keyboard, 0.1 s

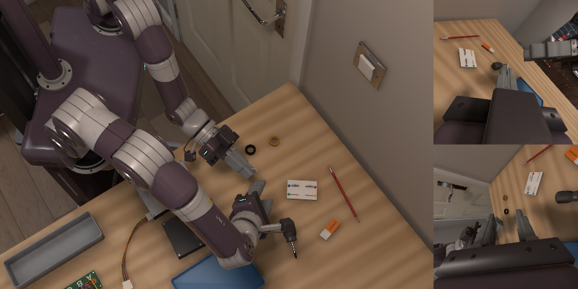R 40 1245 421, 29 62 73, 33 66 -68, 40. L 7 1282 490, 72 31 -62, -47 -45 -76, 0. Camera 2256, -5 91 40, 100 5 0

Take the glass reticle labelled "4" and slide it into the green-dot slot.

R> d8 r3 w5 q3 j3 L> a2 w1 i2 e1 l1
